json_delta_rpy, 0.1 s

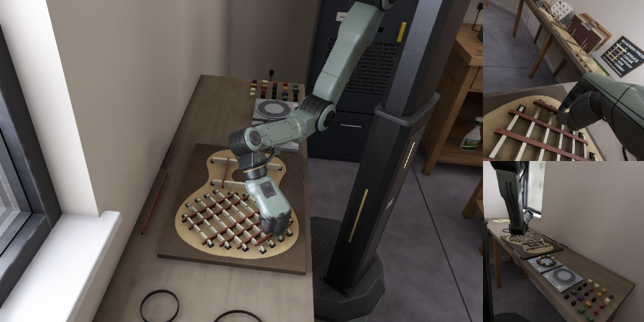R -39 572 57, -8 2 -100, -95 30 8, 0, tips 20 46 148, 22 66 150, 8 54 76, -14 51 68. Base. Camera -423 1206 865, 50 -61 -61, -75 -66 5

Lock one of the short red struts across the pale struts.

{"arm": {"position": {"x": -0.1, "y": 0.8, "z": 0.3}}}
